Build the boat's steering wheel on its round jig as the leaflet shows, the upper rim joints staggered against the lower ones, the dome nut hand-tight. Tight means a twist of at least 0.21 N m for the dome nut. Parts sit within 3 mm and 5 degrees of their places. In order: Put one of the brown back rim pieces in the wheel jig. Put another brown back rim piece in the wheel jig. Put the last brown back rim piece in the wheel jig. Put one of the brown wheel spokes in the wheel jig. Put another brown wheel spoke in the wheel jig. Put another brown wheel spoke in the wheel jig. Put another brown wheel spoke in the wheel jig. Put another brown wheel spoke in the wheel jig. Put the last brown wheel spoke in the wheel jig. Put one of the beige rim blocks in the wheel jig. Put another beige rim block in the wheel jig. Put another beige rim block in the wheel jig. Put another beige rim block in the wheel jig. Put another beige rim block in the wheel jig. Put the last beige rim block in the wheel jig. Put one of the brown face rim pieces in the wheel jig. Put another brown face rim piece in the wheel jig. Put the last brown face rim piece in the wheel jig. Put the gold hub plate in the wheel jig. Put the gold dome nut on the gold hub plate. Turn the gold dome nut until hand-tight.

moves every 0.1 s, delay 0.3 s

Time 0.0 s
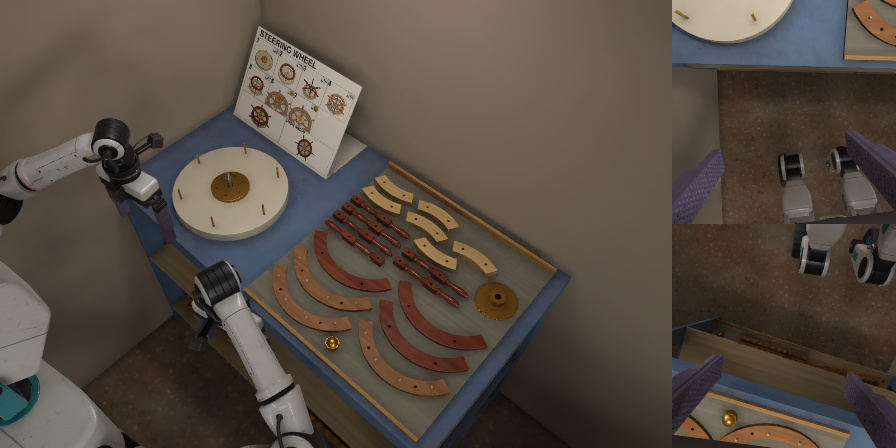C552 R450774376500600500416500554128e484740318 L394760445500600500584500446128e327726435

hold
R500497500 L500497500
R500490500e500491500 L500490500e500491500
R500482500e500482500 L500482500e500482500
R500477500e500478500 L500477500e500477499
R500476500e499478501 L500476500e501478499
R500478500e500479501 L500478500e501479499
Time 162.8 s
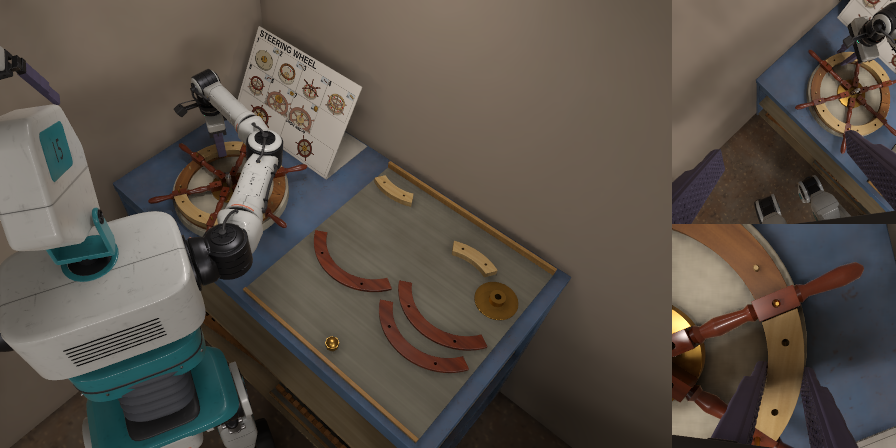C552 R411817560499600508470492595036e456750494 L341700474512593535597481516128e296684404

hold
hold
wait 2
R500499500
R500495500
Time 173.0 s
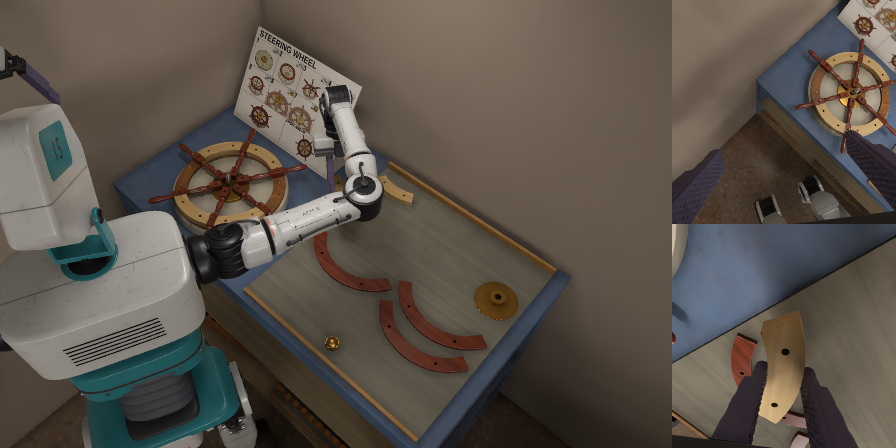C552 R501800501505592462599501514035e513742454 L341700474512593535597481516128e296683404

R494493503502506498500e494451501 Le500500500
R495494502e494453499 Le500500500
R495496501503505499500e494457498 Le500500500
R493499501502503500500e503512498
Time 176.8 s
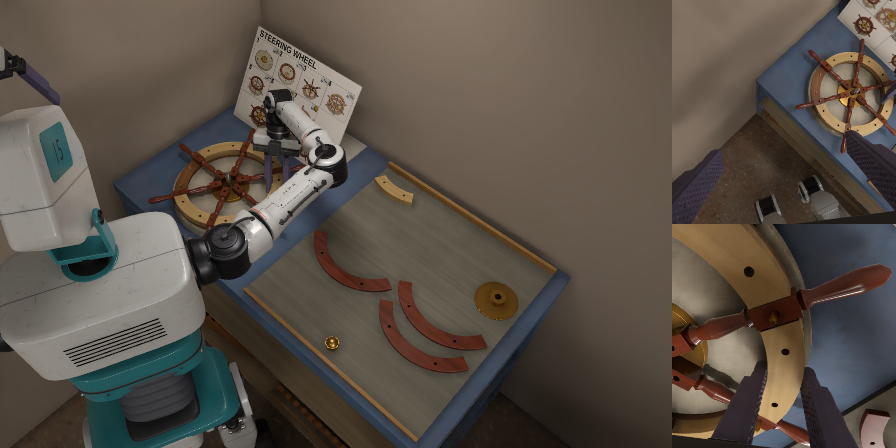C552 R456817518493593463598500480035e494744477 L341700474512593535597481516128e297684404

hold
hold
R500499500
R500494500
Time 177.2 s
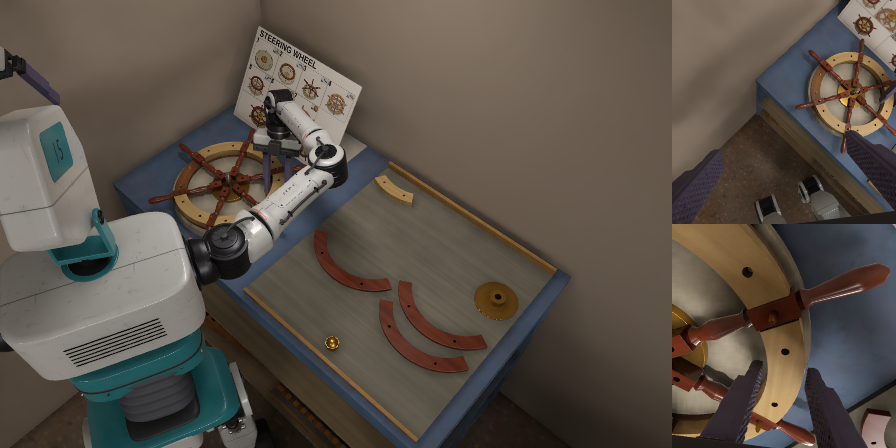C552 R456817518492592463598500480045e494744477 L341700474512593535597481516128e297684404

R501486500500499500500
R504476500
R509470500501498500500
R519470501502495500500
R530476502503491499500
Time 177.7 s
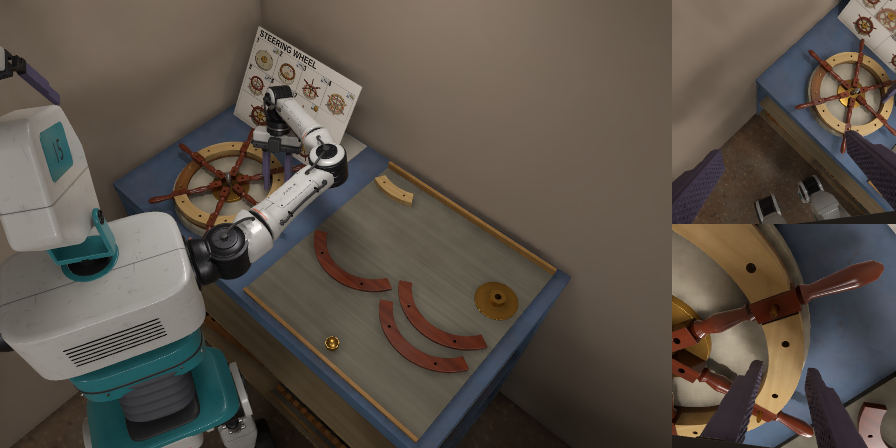C552 R457811518493592463598500481045e495742476 L341700474512593535597481516128e297684404

R542486504504488499500
R551495505505485500500
R559499506506483500500
R564500507507481500500
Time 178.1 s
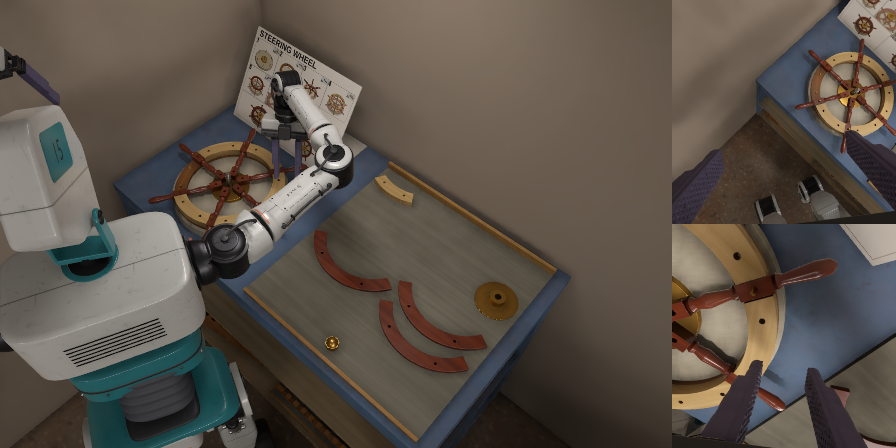C552 R470801519498594467600500493045e499740472 L341700474512593535597481516128e297684404

R565501508508479501500
R564502509509478501500
R564503509509477502500
R563507509508476503500
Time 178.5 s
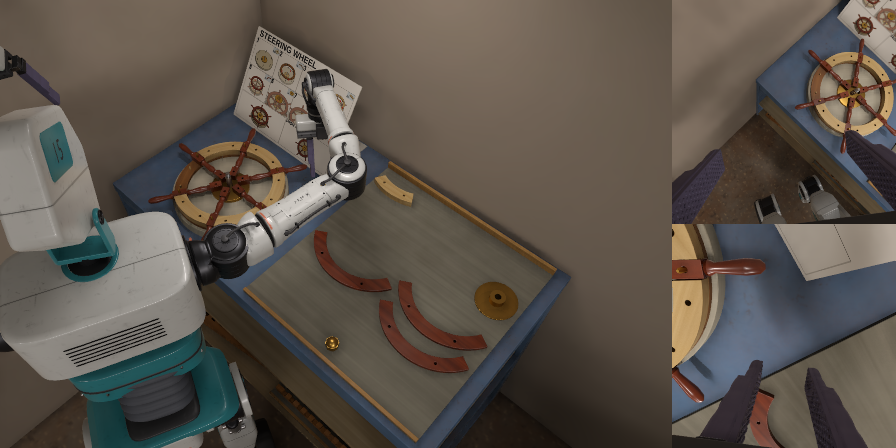C552 R497800522504597477598501521045e506741464 L341700474513593535597481516128e297684404

R559513508508476504500
R553518506508478504500
R544521503507481503500
R534521502505484503500
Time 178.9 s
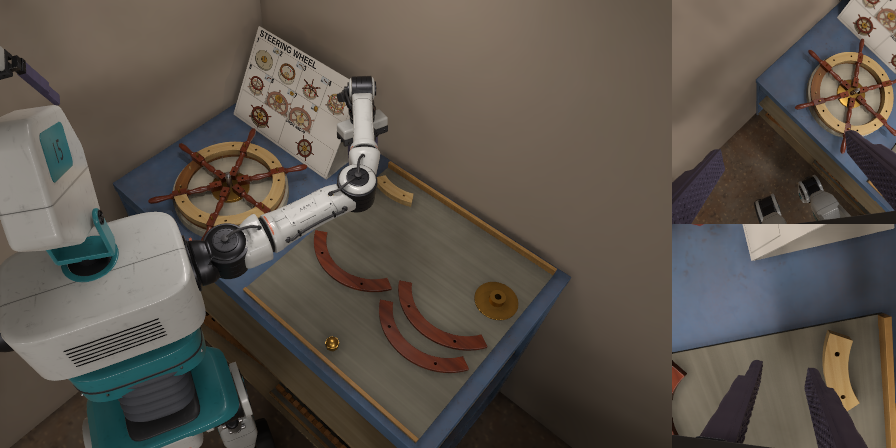C552 R524804526504599491584501554045e510742458 L341700474512593535597481516128e297684404

R522516502504489502500
R512509501502494501500
R505504500501497500500
R501501501
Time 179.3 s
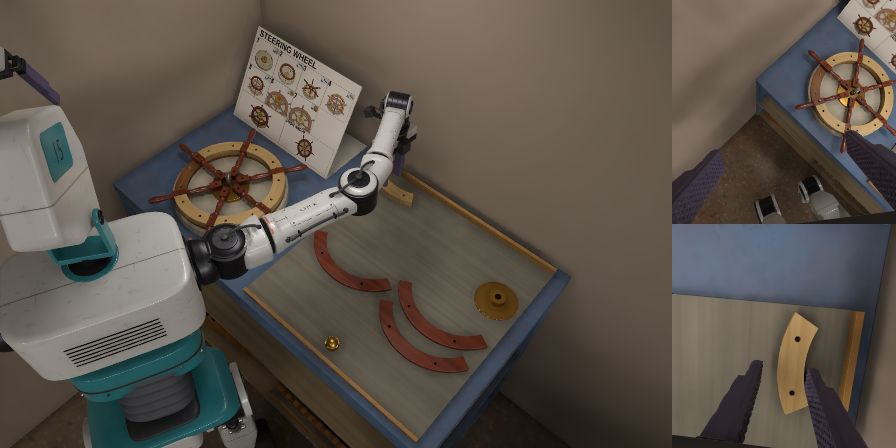C552 R539812526500600499569501572045e511743457 L341700474512593535597481516128e297684404

hold
hold
R500503500
R500507500
R500514500
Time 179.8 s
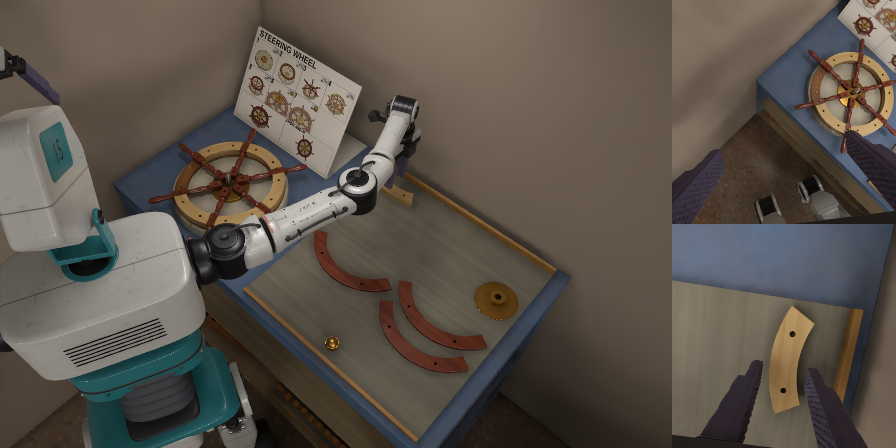C552 R541813526500600500567500574045e510743458 L341700474512593535597481516128e297684404

R500520500
R500522500
R500521500
R500515500
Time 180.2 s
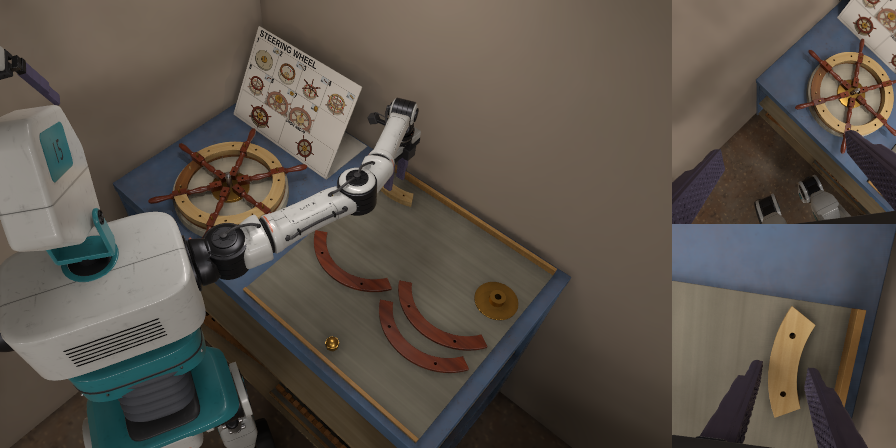C552 R541817526500600500567500574045e510744458 L341700474512593535597481516128e297684404

R500509501
R500504500
hold
R500500500
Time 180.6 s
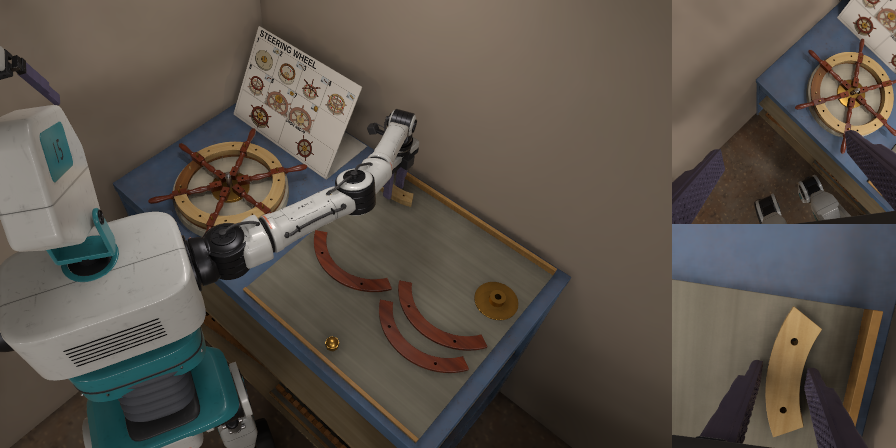C552 R541825526500600500567500574045e509746459 L341700474512593535597481516128e297684404

R500500500500501500460
R500500500500501500460
R500500500500500500460
R500500500500500500464
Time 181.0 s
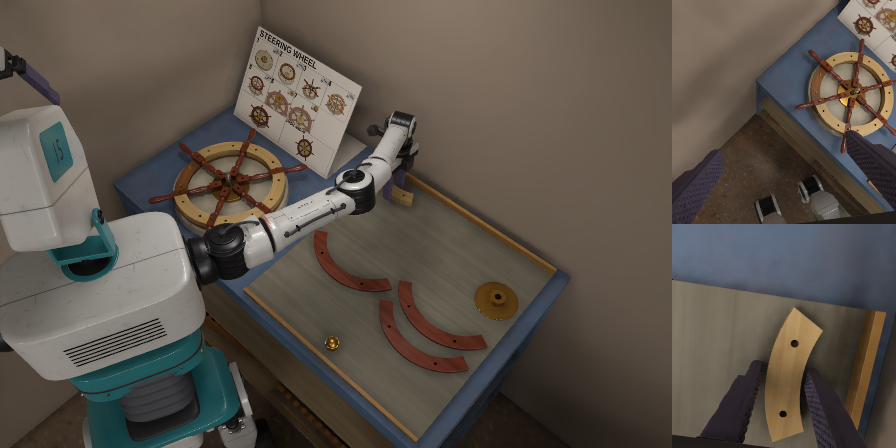C552 R541826526500600500567500574045e509746459 L341700474512593535597481516128e297684404

hold
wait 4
R500495500
R499488500
R496478501
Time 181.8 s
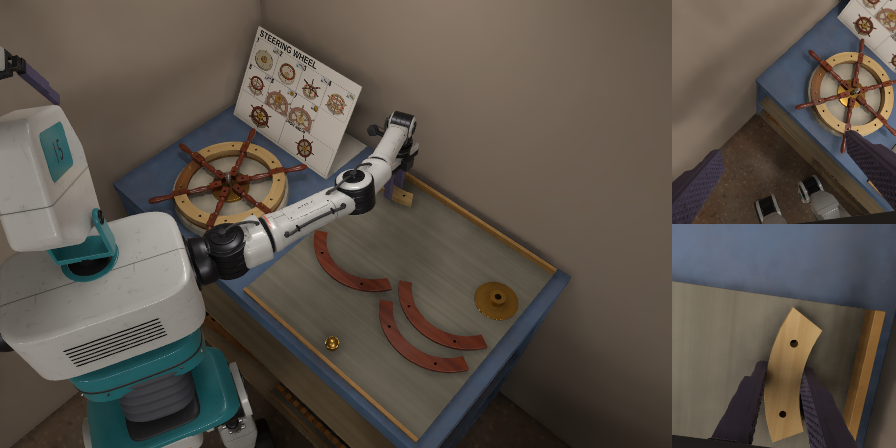C552 R540826526500600500568500573035e509746459 L341700474512593535597481516128e297684404

R491468501500501500500
R483462502500504500500
R473461503500506500500
R461466505499507500500
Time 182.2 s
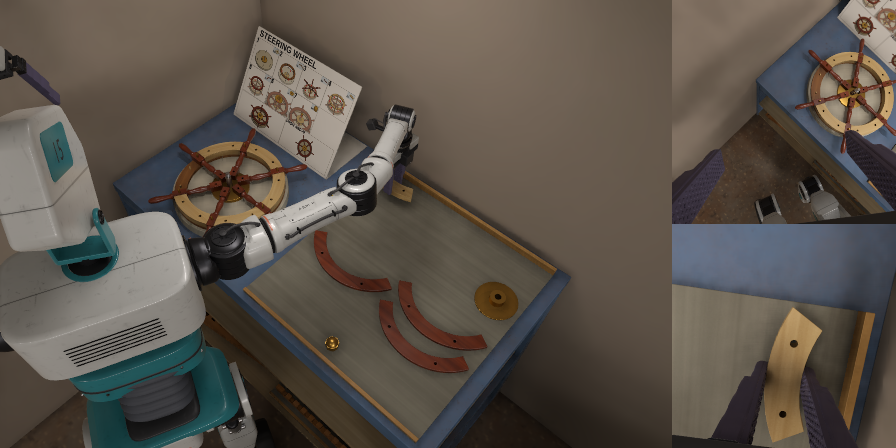C552 R539817527500600500568500573035e511744457 L341700474512593535597481516128e297684404

R452474506499509500500
R444484507499511501500
R440493507500512501500
R437498506500512501500
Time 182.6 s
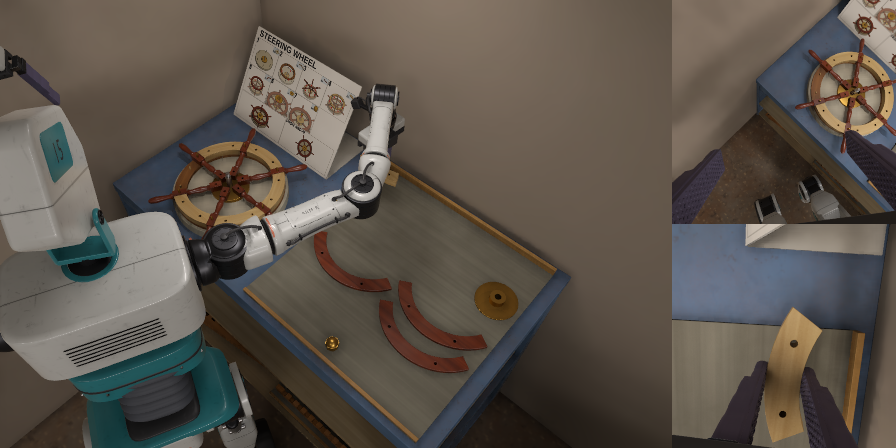C552 R523802529501600500576499565035e512743455 L341700474512593535597481516128e297684404

R437500506500512501500
R437500506500512501500
R437500505500512501500e486496519
R437500504499512501500e483495521
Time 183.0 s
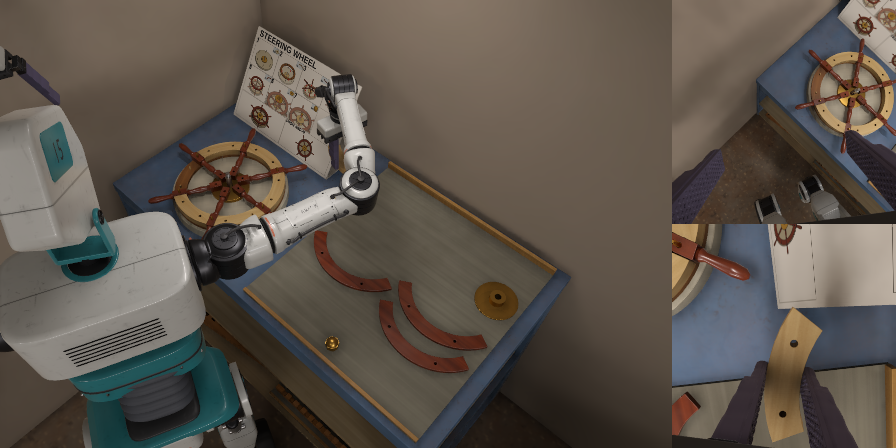C552 R496800532501600500587499550035e510742458 L341700474512593535597481516128e297684404

R438500504500513501500e481496524
R438500503500513500500e478497525
R438500503500512500500
R437500503500512501500
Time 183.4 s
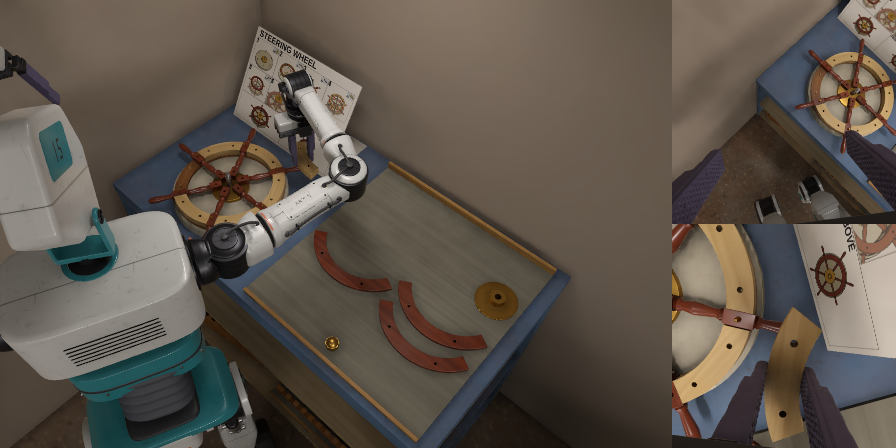C552 R468800534500600500594500533035e503741468 L341700474512593535597481516128e297684404

R437500502500512501500
R437500501500512500500
R438500501500512500500
R438500500500512501500e461496521
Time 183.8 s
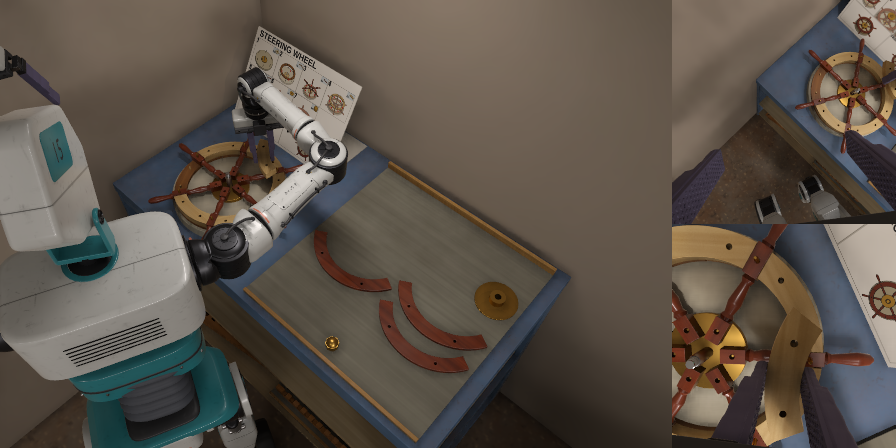C552 R441800535500600500599500515035e490740479 L341700474512593535597481516128e297684404

R438500500501513501500e458495519
R440501500501512500500e455498517
R443503499500511500500e454500514
R451509499500510501500e462502509
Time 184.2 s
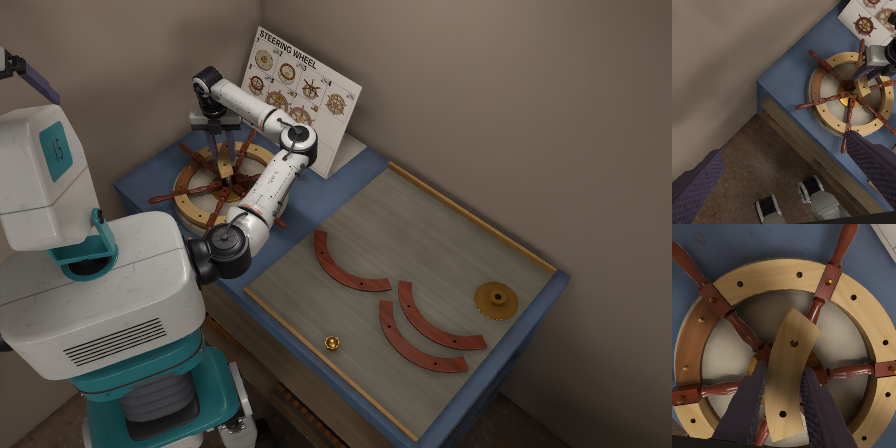C552 R413800535500600499600500496035e472739489 L341700474512593535597481516128e297684404

R461514499501508501500
R473518499501505500500
R482520500501503500500
R491516500
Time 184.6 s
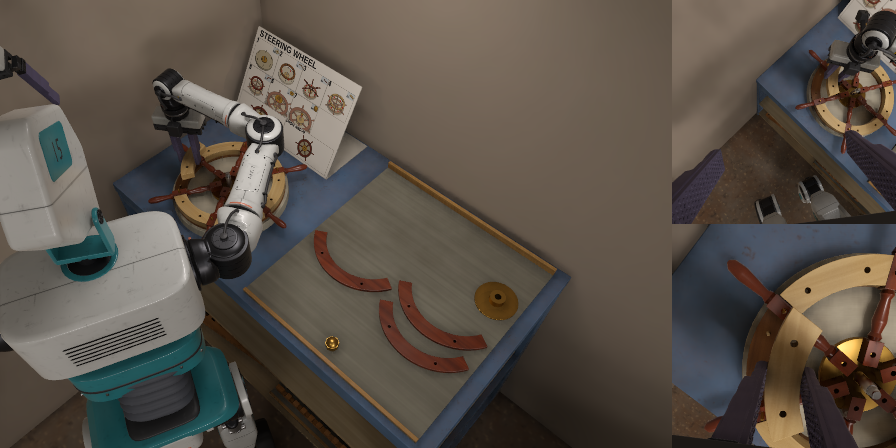C552 R391804534500600499598500481035e454739494 L341700474512593535597481516128e296684404

R497509500
R500503500
R501501500
hold
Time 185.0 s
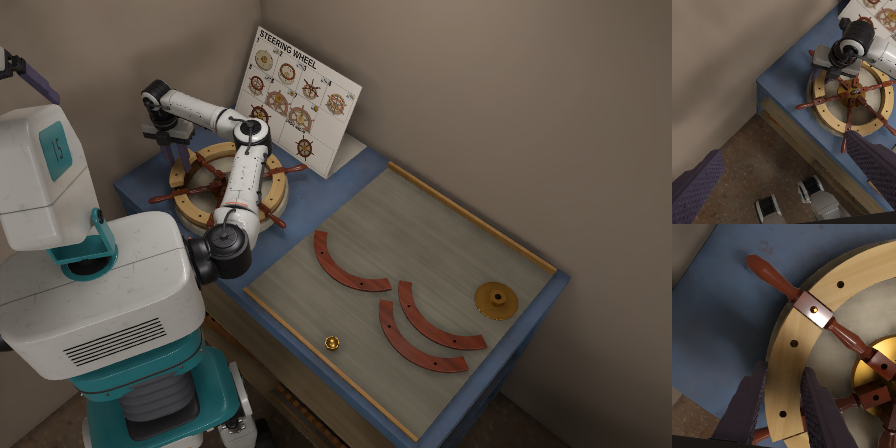C552 R386810534500600500598500478035e450742495 L341700474512593535597481516128e296684404

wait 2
R500502500
R500504499
R500505499
R500505500500501500500
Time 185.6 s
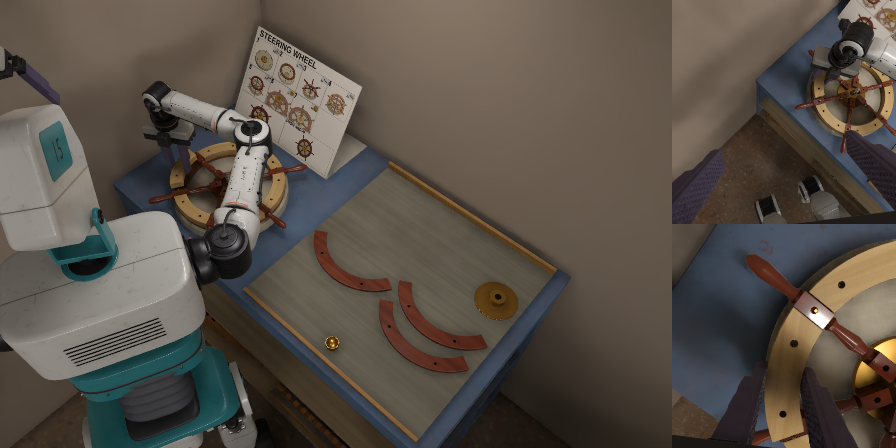C552 R387811534500600500598500478035e450743495 L341700474512593535597481516128e296684404

R501505500
R501505500
R501505500
R501505499
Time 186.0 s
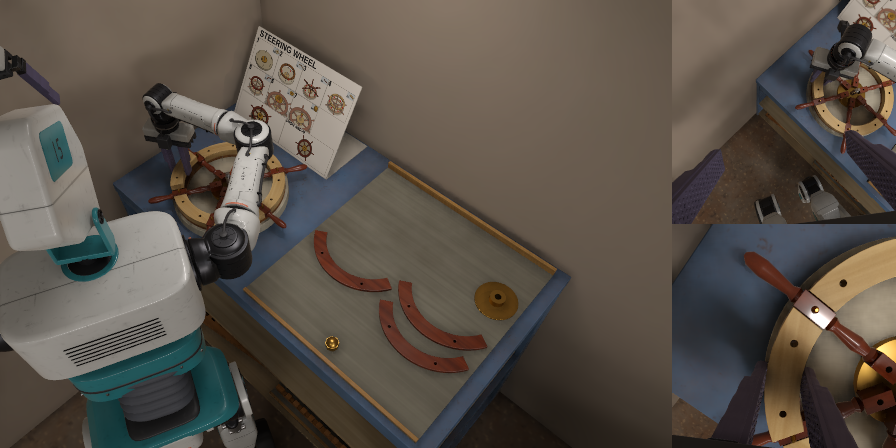C552 R387813534500600500597500478035e450744495 L341700474512593535597481516128e296684404

R501505499
R501505500
R500505500
R500504500
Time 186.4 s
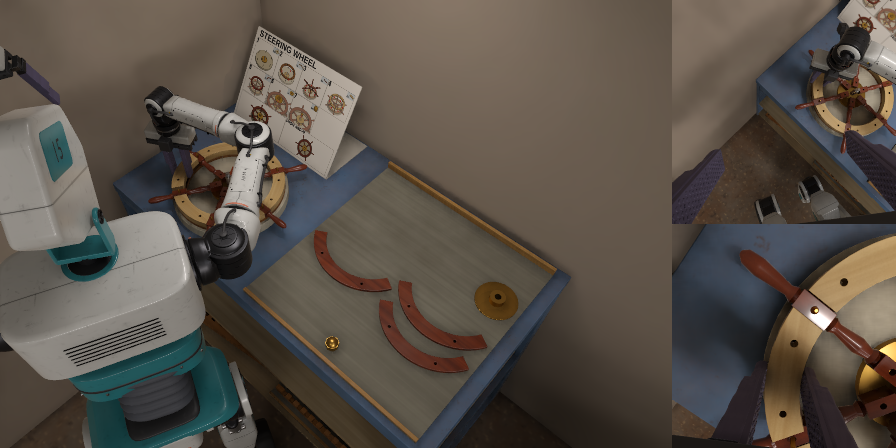C552 R387815534500600500597500478035e451745495 L341700474512593535597481516128e296684404

R500503500
hold
hold
R500500500499500500514
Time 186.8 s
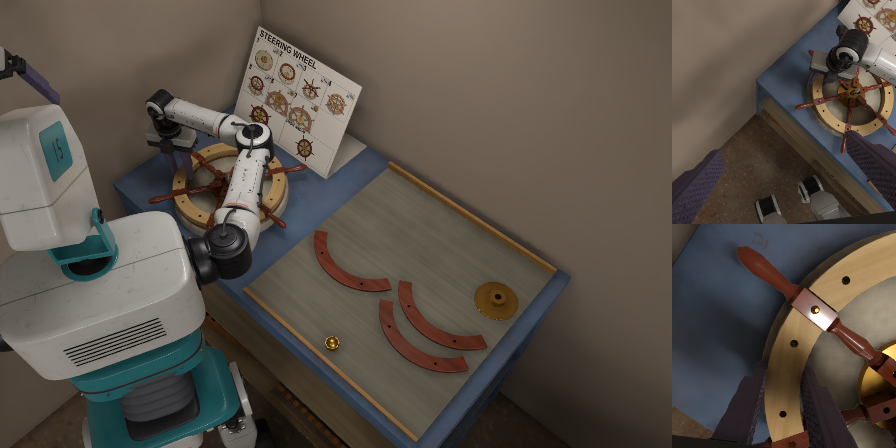C552 R387817534500600500597500478035e451746495 L341700474512593535597481516128e296684404

R500500500500500500508
hold
hold
hold
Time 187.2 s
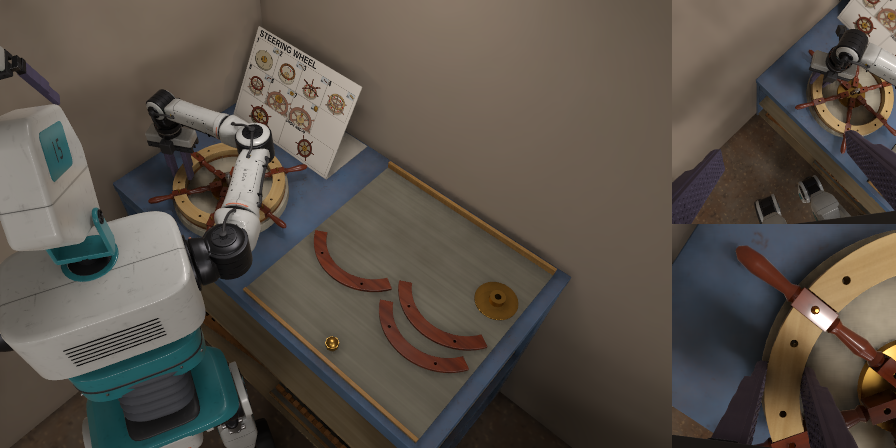C552 R387817534500600500597500478036e451746495 L341700474512593535597481516128e296684404

hold
R500499500
R500494500
R500487500
R503477498499499500500
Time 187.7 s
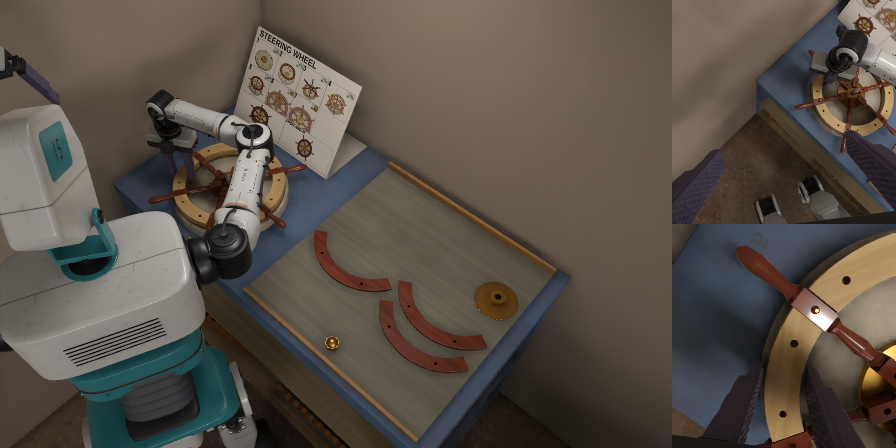C552 R387817534500600500597500478043e451746495 L341700474512593535597481516128e296684404

R508468495499498500500
R516468489499495500500
R526476483498493500500
R537486476498490500500
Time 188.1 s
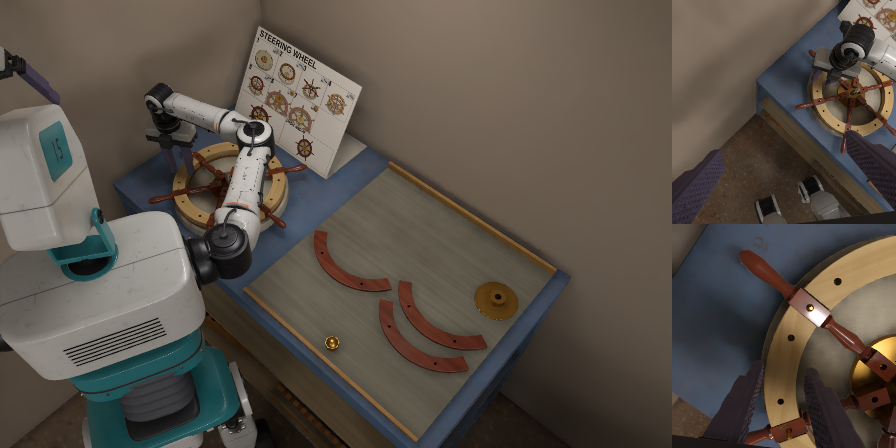C552 R389808533500600499598500479043e453742494 L341700474512593535597481516128e296684404

R546494470497488500500
R552499465496486500500
R555501462496485500500
R556501461496485500500
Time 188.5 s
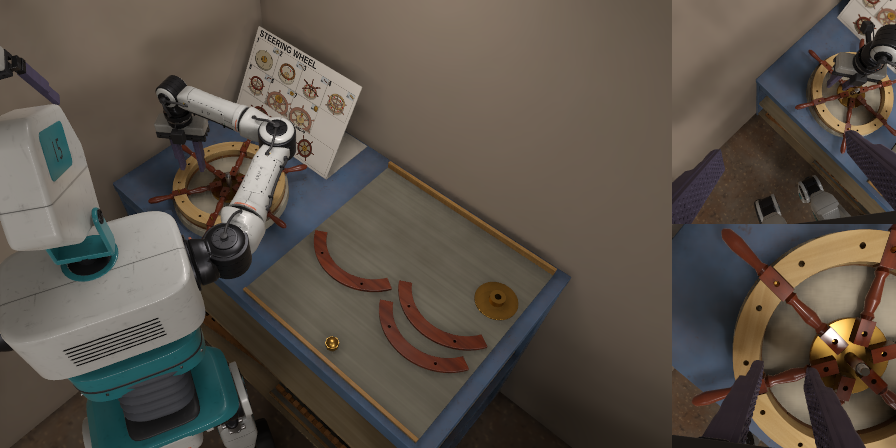C552 R404801523500600498600500493043e470739490 L341700474513593535597481516128e296684404

R556500460496485499500
R556500460496485499500
R556501460496485499500
R556501460496485498500
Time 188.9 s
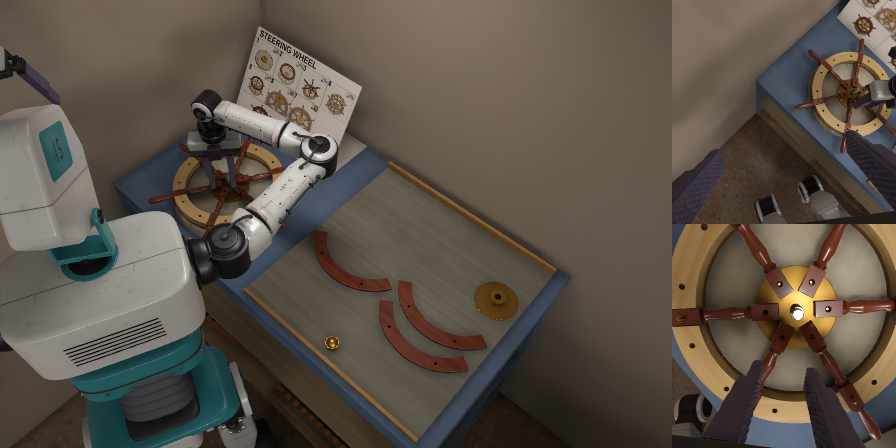C552 R428801506501600494599500516043e494741477 L341700474513593535597481516128e296684404

R556500460496485498500
R556500460496485498500
R556501460496485498500e526507440
R556502460496485498500e520510436 Le503503500
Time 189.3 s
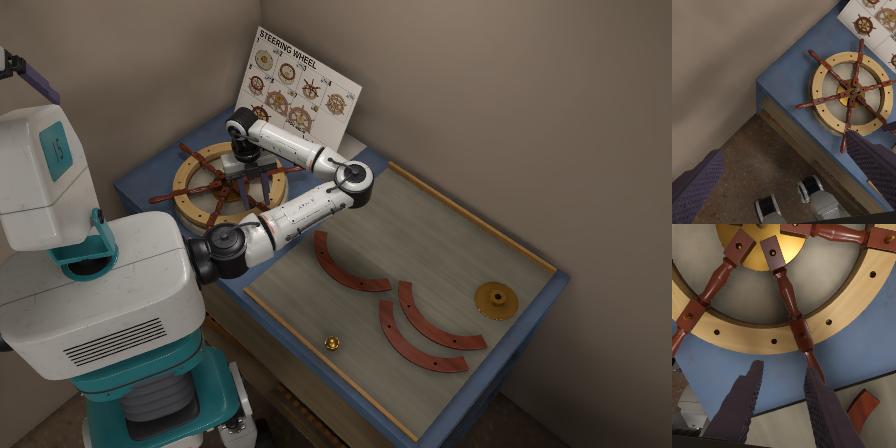C552 R452801489504599490593500538043e512742455 L341700474513593534597481516128e296684404

R556504461496485498500e515501432
R554511463496485498500e507483430
R551518465497486498500e499475435
R544521471498488497500
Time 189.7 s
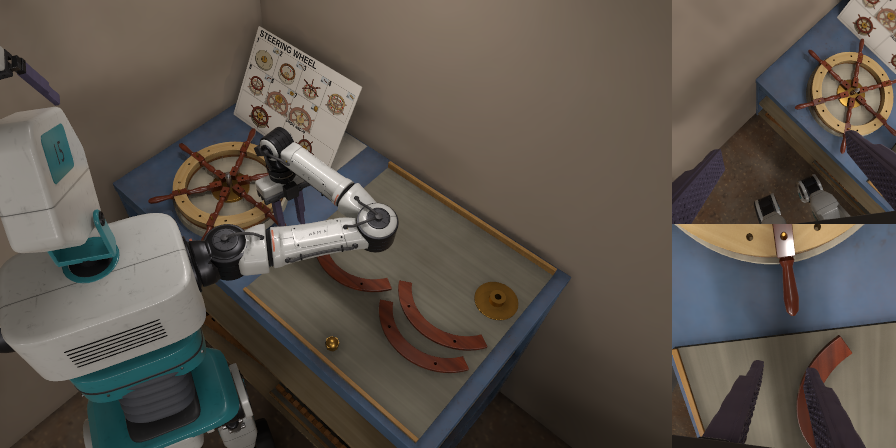C552 R477802472509599487582500557043e521744426 L341700474513593535597481516128e297684404

R535521477498491498500
R524517485499494499500
R514511491500496499500
R506505496
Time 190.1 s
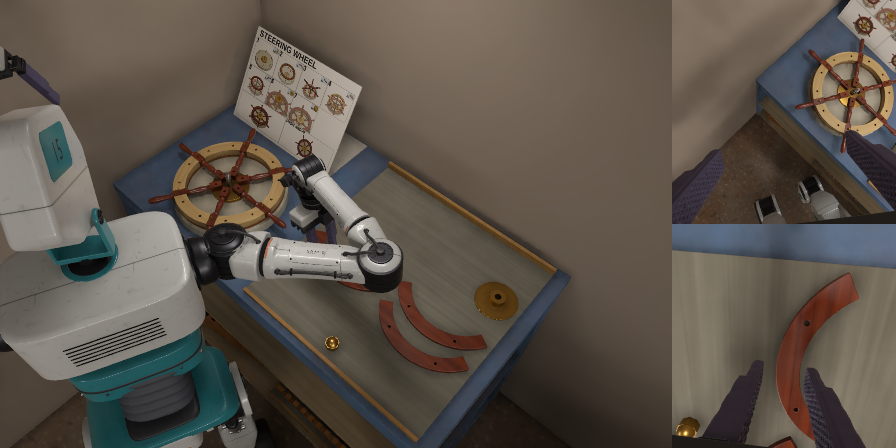C552 R496810459514598486570500571043e520737402 L341700474512593535597481516128e296684404

hold
hold
hold
hold
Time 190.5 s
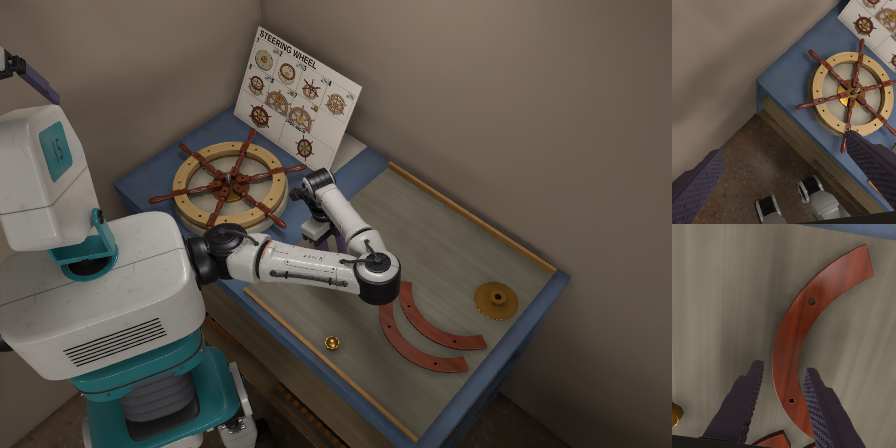C552 R499813457515598486568500574043e519736398 L341700474512593535597481516128e296684404

R500503500
R501507500
R501514500
R500519500
R500522500e501504507
R500521500e501506506
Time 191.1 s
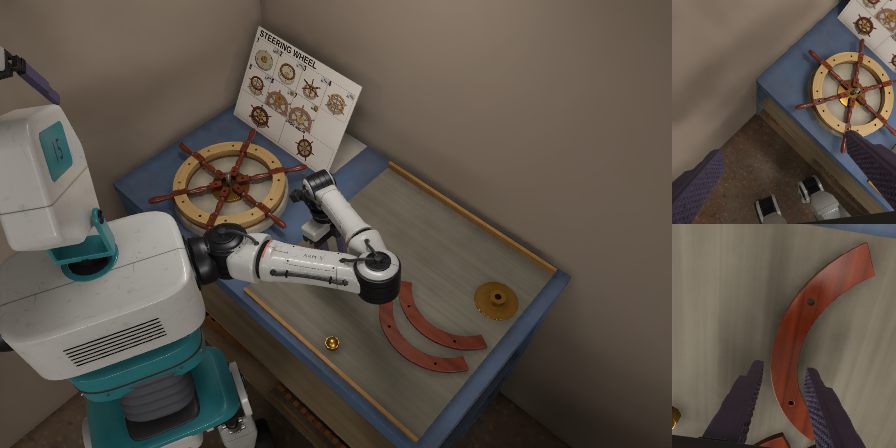C552 R500816457515598486568500574043e519736399 L341700474512593535597481516128e296684404

R499515500
R500509500
R500504500500499500500
hold
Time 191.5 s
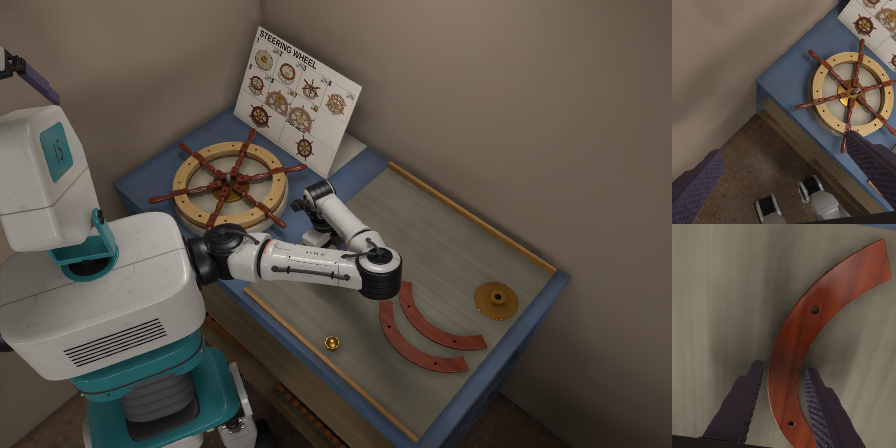C552 R500825457515598486568500574043e520737401 L341700474512593535597481516128e297684404

R500500500500500500500
R500500500500500500460
R500500500500500500460
R500500500500500500460
R500500500500500500464
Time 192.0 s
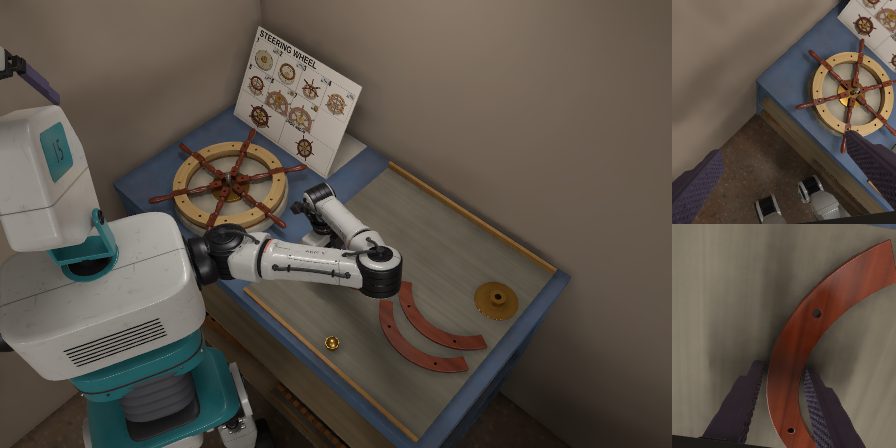C552 R500826457515598486567500574043e520737401 L341700474512593535597481516128e297684404

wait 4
R500494500
R499487501500501500500
R497475503500503500500
R493465508500506500500
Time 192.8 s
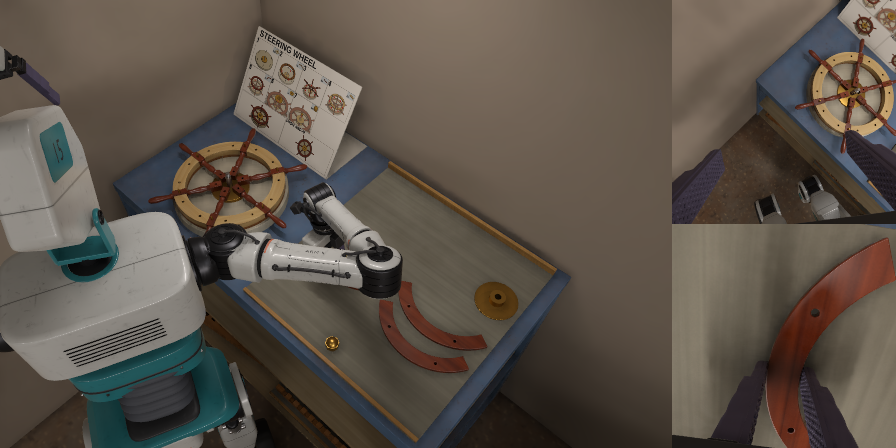C552 R500826457515598486567500574036e520737401 L341700474512593535597481516128e297684404

R485460516500512500500e504506519
R477460524499518500500e506501537
R468467533499524500500e504496556
R460477541499529500500e501502566
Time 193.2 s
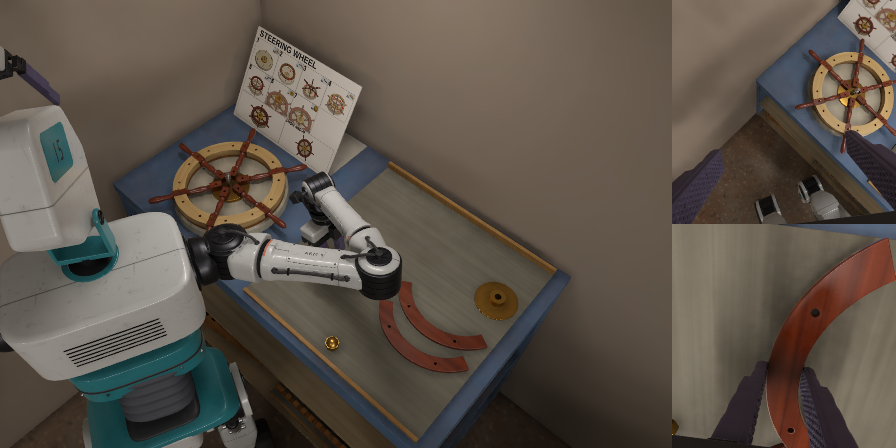C552 R497814459514598485572500569036e520737404 L341700474512593535597481516128e297684404

R456488546500532500500e495510569
R454496548500532500500
R453499549501531500500
R453500550501531500500
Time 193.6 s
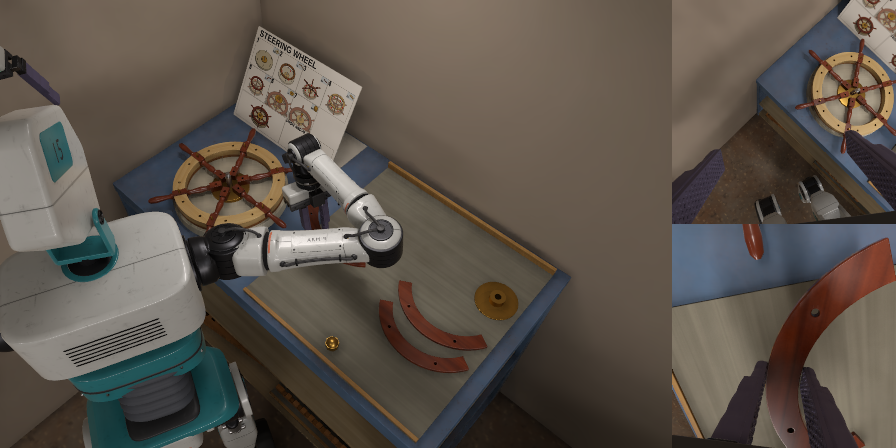C552 R483801475507598480593500536036e520738431 L341700474512593535597481516128e297684404

R453500551501531500500
R454501552501530500500e470510551
R455501553501529500500e467506545
R456500553502529499500
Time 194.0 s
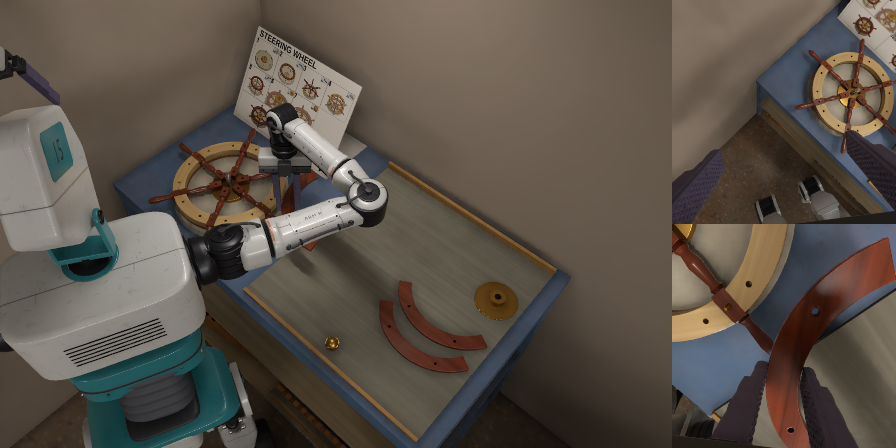C552 R462800496498598478599500490036e511744457 L341700474512593535597481516128e297684404

R457500553502529499500
R458500555502528500500
R458500556502528500500
R459501556502528500500
